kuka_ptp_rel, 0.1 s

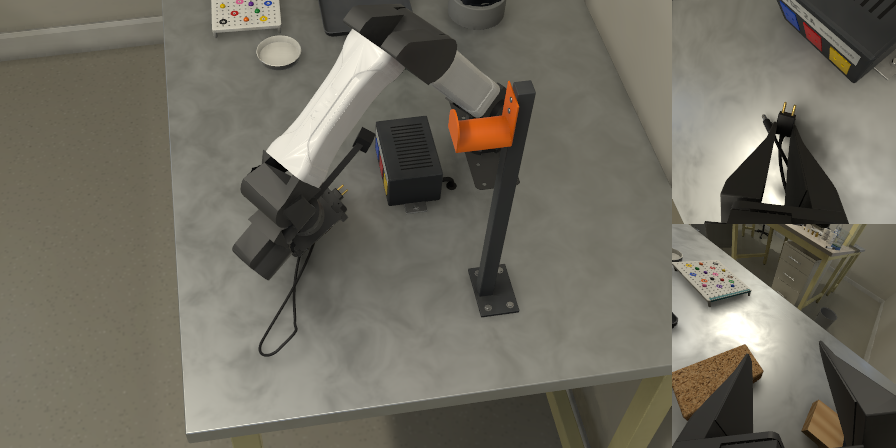R joints -62 -2 143 48 21 48, 289 -370 119, 80 48 -35, 60 -63 50, 75. L joints -35 37 88 81 67 -7, 317 405 31, -12 -55 -83, -57 72 -40, 17. Camera 419 1267 1118, -7 -60 -80, -99 15 -2

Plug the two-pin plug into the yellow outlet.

L: PTP_REL {A1 1.44, A2 -0.38, A3 0.02, A4 0.11, A5 1.91, A6 -1.79}
L: GRIP(7.1)
